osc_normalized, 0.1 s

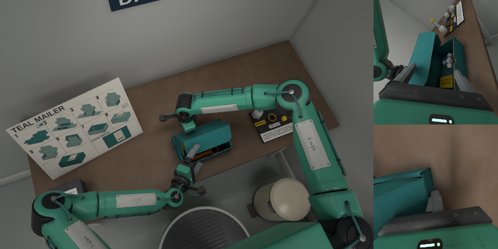R 599 -46 55, -14 1 -99, 99 2 -14, 0. L 455 -42 135, 58 -76 -31, -48 -1 -88, 101. Base. Camera 270 161 1163, 30 -19 -94, -36 -93 8

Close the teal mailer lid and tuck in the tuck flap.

[-0.004, 0.001, -0.021, 0.000, 0.000, 0.000, 0.99, -0.003, -0.003, -0.037, 0.000, -0.056, -0.001, -0.82, 0.000, 0.000, 0.000]
